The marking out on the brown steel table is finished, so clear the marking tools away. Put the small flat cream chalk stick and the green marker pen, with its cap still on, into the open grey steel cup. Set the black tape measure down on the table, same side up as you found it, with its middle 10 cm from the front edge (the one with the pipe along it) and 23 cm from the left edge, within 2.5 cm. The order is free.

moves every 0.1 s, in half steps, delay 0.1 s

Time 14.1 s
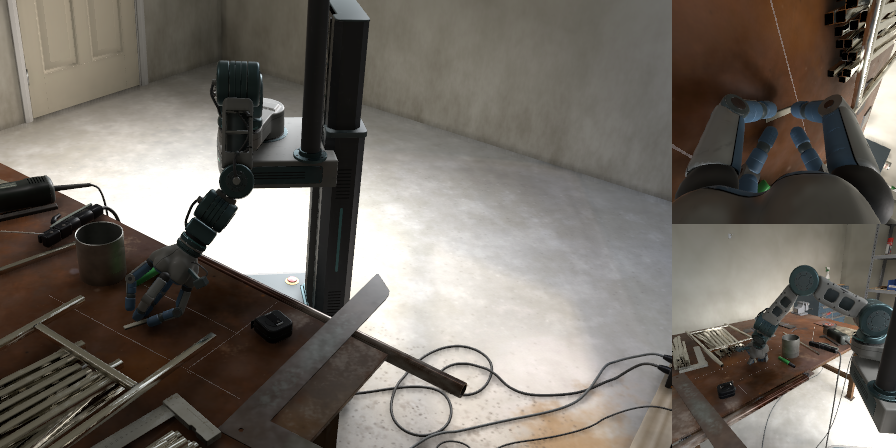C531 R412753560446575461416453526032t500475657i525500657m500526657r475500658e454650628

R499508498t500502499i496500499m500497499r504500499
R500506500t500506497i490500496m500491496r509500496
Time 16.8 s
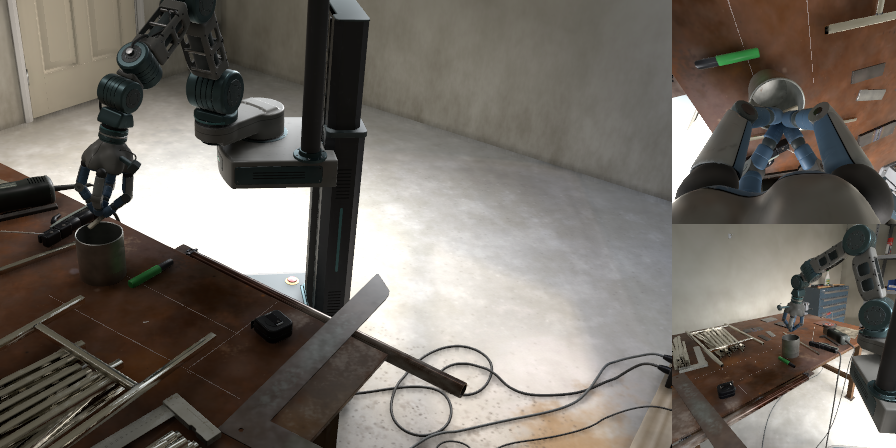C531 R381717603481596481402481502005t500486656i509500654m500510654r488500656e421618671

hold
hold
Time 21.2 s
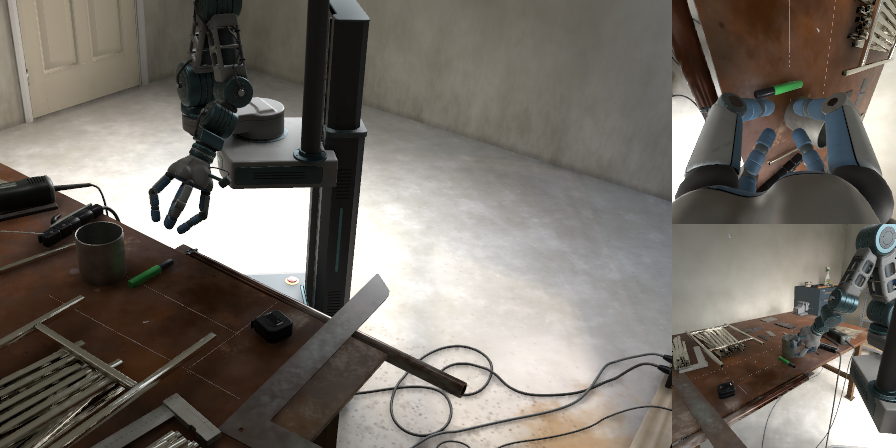C531 R417733619463577448411455497042t500469658i531500658m500531657r469500657e435619681

hold
hold
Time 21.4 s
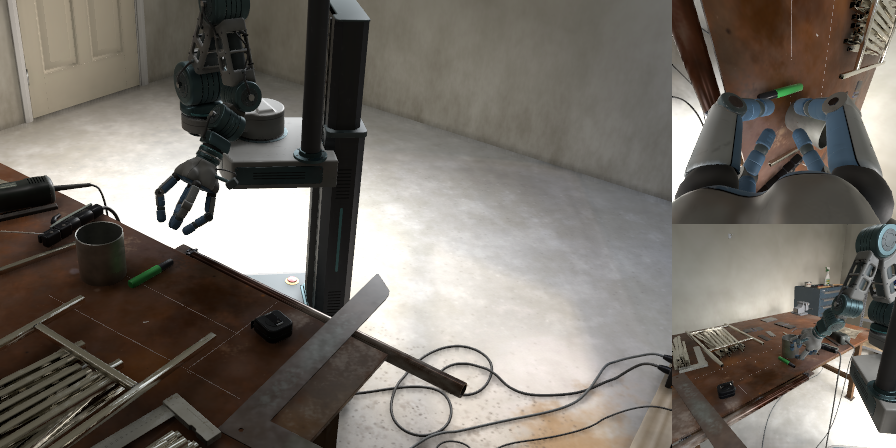C531 R419733620462575445412453497043t500469658i532500658m500531657r469500657e439621681

R500500500
hold
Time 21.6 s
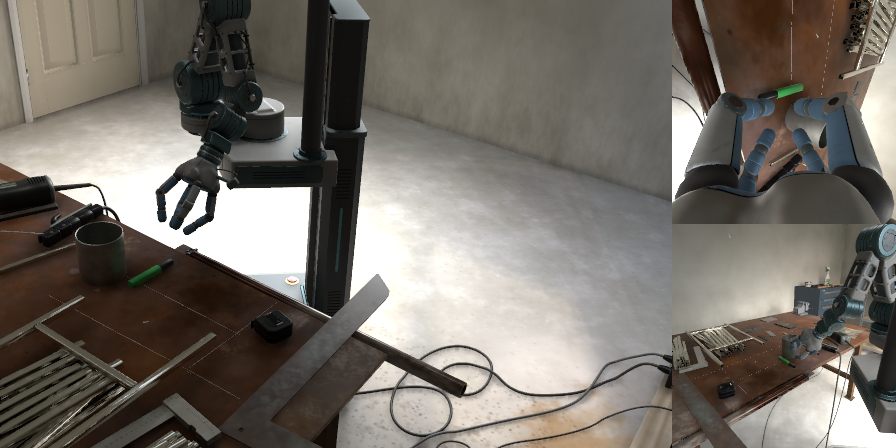C531 R419733620462575445412453497043t500469658i532500658m500531657r469500657e439621681

hold
hold
R495512493
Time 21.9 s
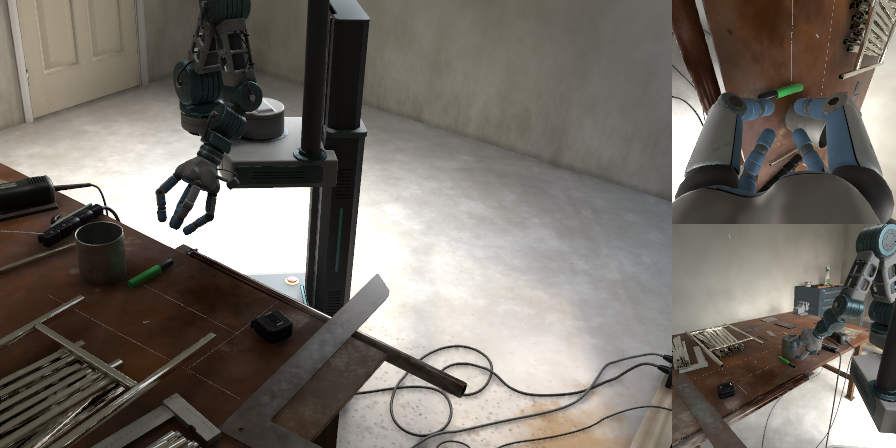C531 R419733620462575445412453497043t500469658i532500658m500531657r469500657e439621681

R489524483e498522484
R481538473498498501500e495534476
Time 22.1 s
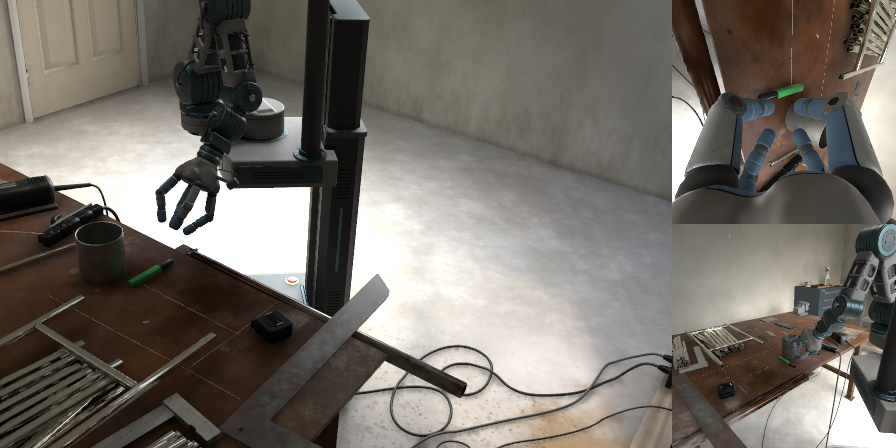C531 R419734620462575445412453497043t500469658i532500658m500531657r469500657e440621680

R476544471e497544465
R479544474
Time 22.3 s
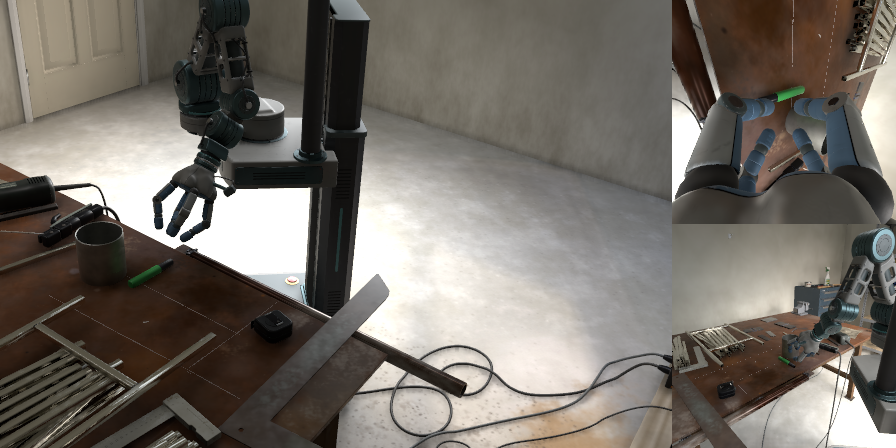C531 R417738617462574445412453497043t500469658i532500658m500531657r469500657e439625678

R485538478498498501500
R490530485
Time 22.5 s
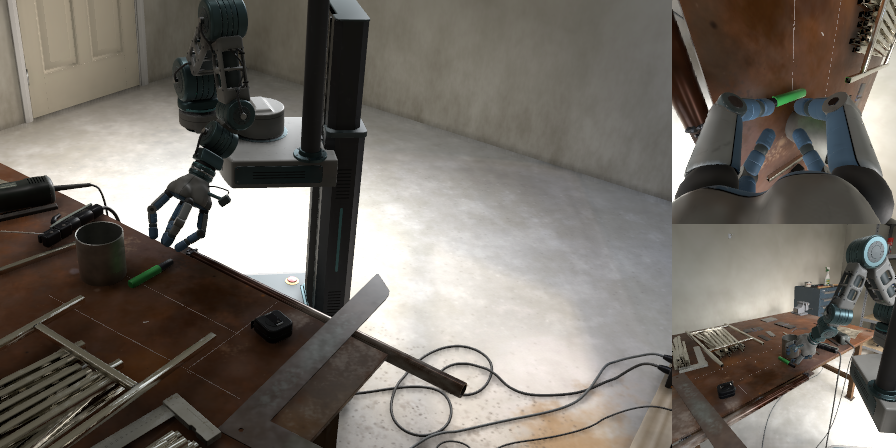C531 R414743614462574445412452497043t500469658i532500658m500531657r469500657e439629673

R492524490
R496522495
